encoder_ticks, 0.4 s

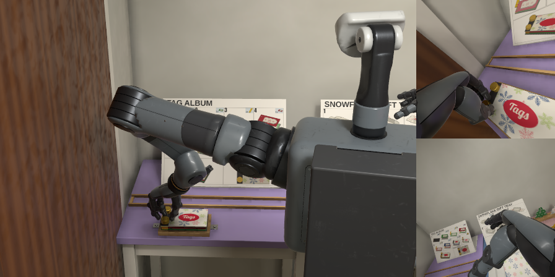R joints 17 45 8 127 -111 69 -113, 490 -93 1213, 12 86 -50, 99 -15 -1, 96, tips 17 -13 122, 29 106 123, 6 107 125, -18 107 121. L joints 36 103 -74 107 -134 55 -67, 392 530 852, 0 0 -100, -35 -94 0, 16, tips 22 -33 122, 25 -61 123, 6 -71 124, -13 -42 58. Torso joints 703. Base. Camera -1015 40 1787, 88 23 -42, 24 -97 -1
2243,2560,2134,3498,788,2828,766,96,17,-13,122,29,106,123,6,107,125,-18,107,121,2462,3219,1201,3271,529,2677,1291,16,22,-33,122,25,-61,123,6,-71,124,-13,-42,58,703,0,0,2048

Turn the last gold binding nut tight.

2243,2560,2134,3498,788,2828,766,96,17,-13,122,29,106,124,6,107,125,-18,107,121,2462,3219,1200,3270,529,2678,1291,36,17,-21,123,26,-73,125,6,-73,125,-13,-41,67,703,0,0,2048
